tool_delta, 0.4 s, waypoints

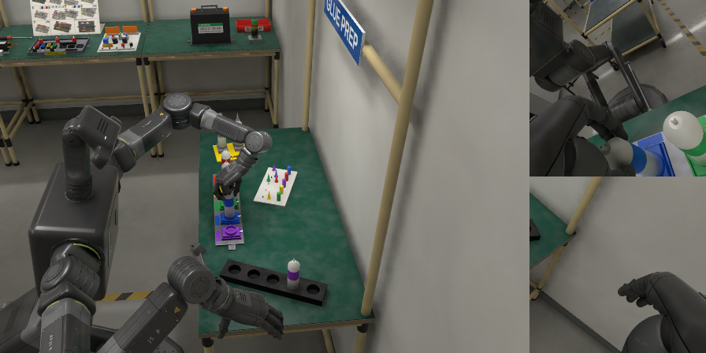R -35 876 637, 0 100 0, 98 0 20, 96, tips 15 -12 123, 21 106 124, 4 106 125, -13 107 122, -28 104 102. L -122 1029 1282, 0 100 -2, 95 0 32, 26, tips 15 -27 124, 23 -67 125, 6 -68 125, -10 -43 56, -22 -42 51. Base. Camera 1898, 0 60 80, 100 0 0

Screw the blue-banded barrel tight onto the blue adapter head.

R500500500 L499500501502502573485t501470489i498515495m499515495r500500499l500500500 B500500500
